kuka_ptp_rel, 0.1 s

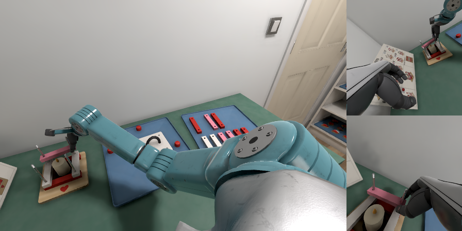R joints 45 12 -10 79 8 -71 48, 674 -248 83, 22 35 -91, 85 -53 0, 8, tips 15 31 125, 15 64 126, 7 45 63. L joints 74 24 -57 119 42 -106 61, 482 69 225, 0 0 -100, -99 16 0, 50, tips 15 -14 124, 21 -79 125, 4 -79 125. Torso joints 290. Base. Head -59 37. Camera 119 -74 559, 41 -68 -60, -86 -52 0

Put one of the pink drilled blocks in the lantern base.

R: PTP_REL {A1 -0.36, A2 -0.08, A3 -0.02, A4 -0.54, A5 -0.11, A6 0.89, A7 -0.01}
R: GRIP(0.0)
L: GRIP(50.0)
